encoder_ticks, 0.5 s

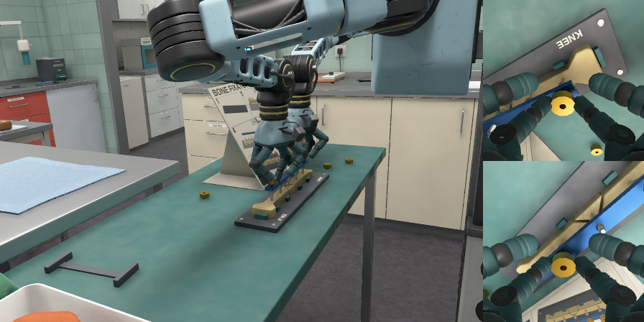R joints 84 33 -110 124 -108 74 -131, 319 -75 941, 0 0 -100, 70 72 0, 37, tips 19 -26 111, 19 26 111, -19 18 133, -19 -18 133. L joints 80 34 -106 125 -110 77 155, 316 72 941, 0 0 -100, 49 87 0, 36, tips 19 26 110, 19 -26 110, -19 -18 133, -19 17 133. Torso joints 800. Base. Camera -36 846 1239, 47 -84 -29, -88 -48 -5
3007,2428,794,3464,820,2890,553,37,19,-26,111,19,26,111,-19,18,133,-19,-18,133,2954,2439,842,3467,795,2927,3807,36,19,26,110,19,-26,110,-19,-18,133,-19,17,133,800,0,0,2048

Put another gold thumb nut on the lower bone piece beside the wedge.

2931,2436,876,3417,800,2939,1281,37,19,-26,111,19,26,111,-19,6,130,-19,-5,129,3032,2436,776,3437,844,2863,2993,36,19,25,110,19,-27,111,-19,-4,128,-19,3,128,801,0,0,2048
